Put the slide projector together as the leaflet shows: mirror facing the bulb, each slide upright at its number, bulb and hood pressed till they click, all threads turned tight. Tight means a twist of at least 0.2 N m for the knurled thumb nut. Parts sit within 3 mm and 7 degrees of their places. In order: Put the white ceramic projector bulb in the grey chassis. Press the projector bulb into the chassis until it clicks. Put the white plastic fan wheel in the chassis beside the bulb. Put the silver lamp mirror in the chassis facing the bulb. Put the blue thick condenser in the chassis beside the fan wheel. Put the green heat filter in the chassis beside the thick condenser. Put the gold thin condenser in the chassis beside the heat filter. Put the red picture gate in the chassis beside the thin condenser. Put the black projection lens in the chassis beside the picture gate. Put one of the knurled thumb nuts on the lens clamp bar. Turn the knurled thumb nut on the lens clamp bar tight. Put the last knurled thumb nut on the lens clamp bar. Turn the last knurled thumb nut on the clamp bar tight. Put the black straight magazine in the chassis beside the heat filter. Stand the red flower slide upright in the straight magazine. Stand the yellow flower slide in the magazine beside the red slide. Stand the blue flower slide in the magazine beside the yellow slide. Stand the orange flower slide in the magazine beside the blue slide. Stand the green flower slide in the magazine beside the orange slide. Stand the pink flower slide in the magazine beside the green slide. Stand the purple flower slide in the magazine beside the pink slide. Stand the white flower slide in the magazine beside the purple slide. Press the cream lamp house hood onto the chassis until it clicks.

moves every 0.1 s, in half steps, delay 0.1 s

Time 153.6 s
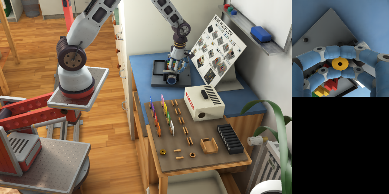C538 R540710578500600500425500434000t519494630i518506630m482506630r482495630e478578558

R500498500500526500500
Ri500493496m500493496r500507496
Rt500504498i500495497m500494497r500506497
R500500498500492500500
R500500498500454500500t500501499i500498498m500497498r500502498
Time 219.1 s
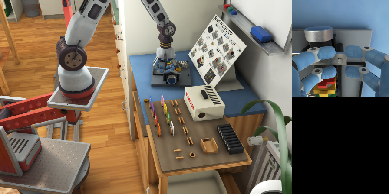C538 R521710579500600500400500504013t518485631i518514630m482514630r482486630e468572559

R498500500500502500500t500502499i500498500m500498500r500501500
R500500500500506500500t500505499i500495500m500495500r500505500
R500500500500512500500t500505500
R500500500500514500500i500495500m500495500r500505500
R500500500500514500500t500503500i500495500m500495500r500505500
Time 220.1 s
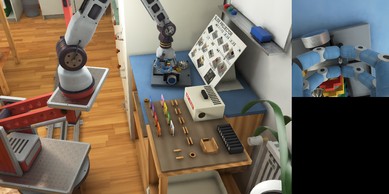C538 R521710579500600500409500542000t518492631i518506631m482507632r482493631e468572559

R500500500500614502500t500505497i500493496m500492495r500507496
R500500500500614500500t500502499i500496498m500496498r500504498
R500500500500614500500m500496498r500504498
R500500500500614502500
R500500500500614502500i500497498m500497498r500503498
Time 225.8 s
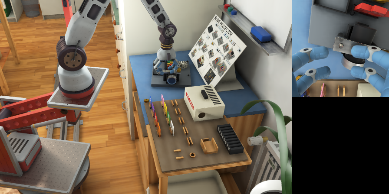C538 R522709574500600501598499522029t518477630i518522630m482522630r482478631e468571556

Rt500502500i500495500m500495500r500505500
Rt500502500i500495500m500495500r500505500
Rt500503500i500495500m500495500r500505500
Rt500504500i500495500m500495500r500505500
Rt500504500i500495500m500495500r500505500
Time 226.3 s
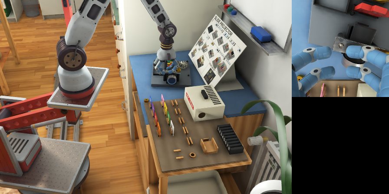C538 R522709574500600501598499522018t518481631i518515630m482515630r482485631e468571556

Rt500504500i500495500m500495500r500505500
Rt500504500i500495500m500495500r500505500
Rt500504500i500495500m500495500r500505500
Rt500504500i500495500m500495500r500505500
Rt500504500i500496500m500495500r500505500
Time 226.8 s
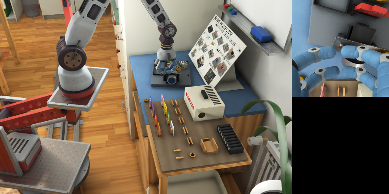C538 R522709574500600501598499522006t518487631i518508630m482509630r482491631e468571556

Rt500505500i500497500
Rt500505500
R500500500500508500500t500505500
R498500500500520500500t501501498i500496498m500496497r500505497
R496500499500530500500t501502498i500495497m500494497r500506497
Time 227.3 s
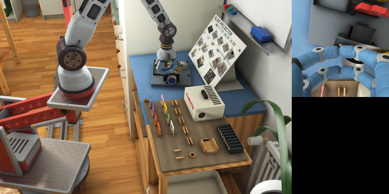C538 R522709574500600501598499520000t518493631i518506631m482507632r482494632e468571556

R494500499500534500500t500502498
R494500501500534502500i500496498
R494500501500534502500
R494502501500534500500m500495497r500505497
R494500501500532500500r500504497
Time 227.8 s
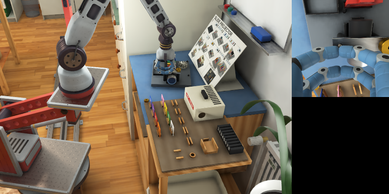C538 R521709574500600501599500489000t518493631i518505631m482506631r482494632e468570556

R496500501500532500500t500502498m500496497
R496500501500534500500
R496500503500526500500t500501499i500497498
R498500502500512500500
Rr500503498
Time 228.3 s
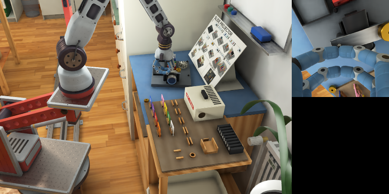C538 R520709574500600500592500460000t518492630i518505630m482506631r482494631e467570556

Rm500497498
hold
Rt500500499i500500499m500499499r500501498
Rt500492500i500509500m500508500r500492500
Rt500485501i500518500m500518500r500482500
Rt500483500i500520500m500520500r500480500
Rt500489500i500514500m500514500r500486500
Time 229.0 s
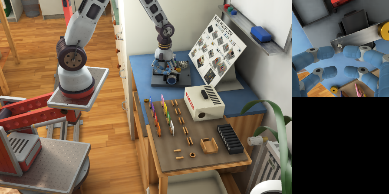C538 R520709574500600500592500460019t518481631i518516630m482517631r482483631e467570556

hold
Rt500499500m500502500r500498500
hold
Rt500501500r500501500
Rm500499500
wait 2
R500500500500494500500
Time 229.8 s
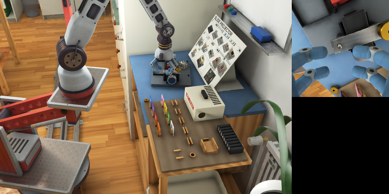C538 R520709574500600500592500460036t518474631i518526630m482526631r482474631e467570556

R500500502500488500500
R501500504500486500500
R501500504500482500500
R503500508500460500500
R506500515500434500500
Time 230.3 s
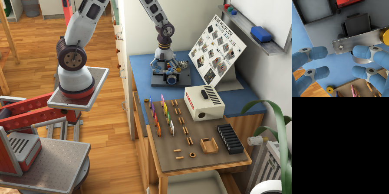C538 R520709575500600500596500474036t518474631i518526630m482526631r482474631e467570557

R509500517500422500500
R508500513500426500500
R506500501500454500500
R506500487
R507500479
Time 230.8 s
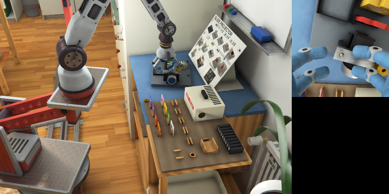C538 R522709577500600500596500529036t518474631i518526630m482526631r482474631e468571557

R507500481
R504500489500500498500
hold
hold
Rt500501500i500499500m500498500r500502500
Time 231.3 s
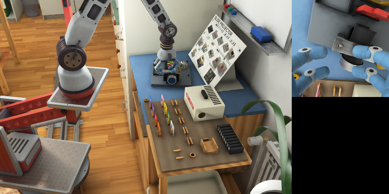C538 R523709574500600500596499528036t518474631i518526630m482526631r482474631e469571556

Rt500505500i500495500m500495500r500505500
Rr500505500
Ri500495500m500495500r500505500
Rt500502500i500495500m500495500r500505500
Rt500502500i500496500m500495500r500505500
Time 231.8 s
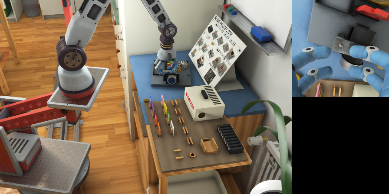C538 R523709574500600500596499528025t518479631i518520630m482519630r482480631e468571556

Rt500503500i500495500m500495500r500505500
Rt500504500i500495500m500495500r500505500
Rt500504500m500495500r500505500
Rt500504500i500495500m500495500r500505500
Rt500504500i500495500m500495500r500505500
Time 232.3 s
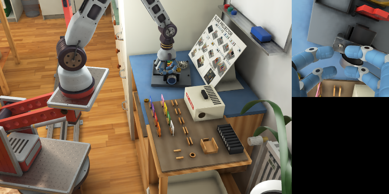C538 R523709574500600500596499528014t518484631i518514630m482513631r482487631e468571556

Rt500504500m500495500r500505500
Rt500504500i500495500m500495500r500505500
Rt500504500i500495500m500495500r500505500
Rt500505500r500504500
Rt500505500i500496501
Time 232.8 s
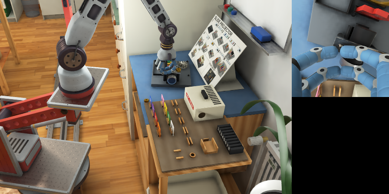C538 R523709574500600500596499528000t518491631i518506630m482507631r482493631e468571556

R500500498500502500500t500505499i500498500
R498500498500514500500t500505496i500492495m500491494r500509494
R496500499500526502500t500502498i500496498m500494497r500506497
R494500499500532502500i500496498
R494500499500534500500
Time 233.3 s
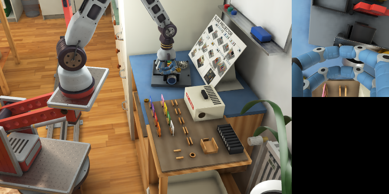C538 R522709574500600500599500516000t518493631i518505630m482506631r482494631e468571556

R494500501500534500500r500505497
R494500501500534500500i500497498m500495497r500504497
R494500501500534500500t500501498m500496497
R494500501500532500500
R496500501500532500500t500501499
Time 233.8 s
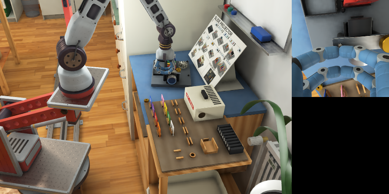C538 R521709574500600500599500484000t518493630i518505630m482506631r482494631e467570556

R496500501500532500500r500504498
R496500501500520500500
Rm500497498r500503498
hold
Ri500498499
Rm500497498
Rt500497500i500504500m500503499r500497499
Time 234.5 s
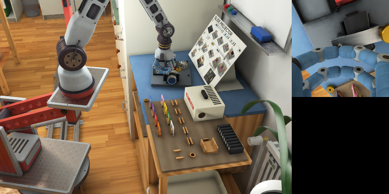C538 R520709574500600500594500467000t518492630i518505630m482506631r482494631e467570556

Rt500488500i500514501m500514500r500486500
Rt500483500i500520500m500520500r500479500
Rt500486501m500518501
Ri500510500m500510500r500490500
Rt500497500
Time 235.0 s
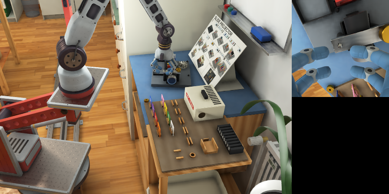C538 R520709574500600500594500467034t518475631i518524630m482526631r482474631e467570556

hold
Rt500500499m500499500
Rm500499500r500501500
hold
Rm500499500
Rr500501500
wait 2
R500500502500494500500
R503500504500488500500
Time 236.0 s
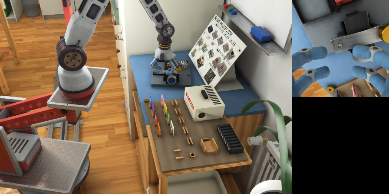C538 R520709574500600500594500467036t518474630i518526630m482526630r482474631e467570556

R503500504500486500500
R503500506500480500500
R505500517500446500500
R508500525500416500500
R507500509500438500500
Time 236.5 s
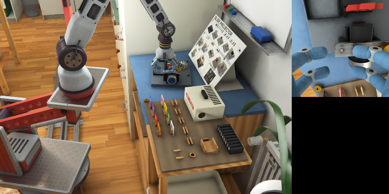C538 R521709577500600500600500499036t518474630i518526630m482526630r482474631e467571557

R506500489
R505500479500496500500
R505500479
R502500488
hold
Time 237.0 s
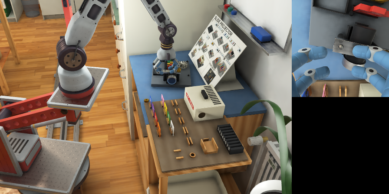C538 R522709574500600500598500519036t518474630i518526630m482526630r482474631e468571556

hold
hold
Rt500503500i500497500m500497500r500503500
Rt500505500i500495500m500495500r500505500
Rr500505500
Rt500503500i500495500m500495500r500505500
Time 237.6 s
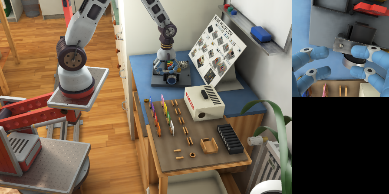C538 R522709574500600500598500519030t518477630i518523630m482522630r482478631e468571556

Rt500502500i500495500m500495500r500505500
Rt500502500i500495500m500495500r500505500
Rt500503500i500495500m500495500r500505500
Rt500504500i500495500m500495500r500505500
Rt500504500i500495500m500495500r500505500
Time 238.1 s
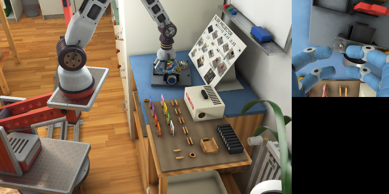C538 R522709574500600500598500519017t518482630i518515630m482515630r482486631e468571556

Rt500504500i500495500m500495500r500505500
Rt500504500i500495500m500495500r500505500
Rt500504500i500495500m500495500r500505500
Rt500504500i500495500m500495500r500505500
Rt500504500i500495500m500495500r500505500
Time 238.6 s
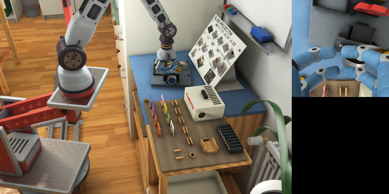C538 R522709574500600500598500519005t518488631i518508631m482508631r482492631e468571556

Rt500504500
Rt500505500
R500500500500508500500t500505500
R498500498500522500500t500502498i500496498m500495497r500505497
R496500499500530500500t500502498i500495498m500494497r500506497
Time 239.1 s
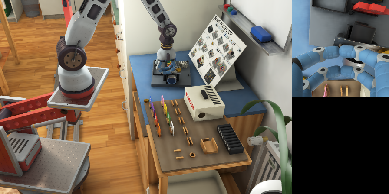C538 R522709574500600500599500514000t518493631i518506631m482506632r482494632e468571556

R494500499500534500500
R494500501500534500500
R494500501500534500500
R494500501500532500500m500495497r500505497
R494500501500532500500t500502499i500497498
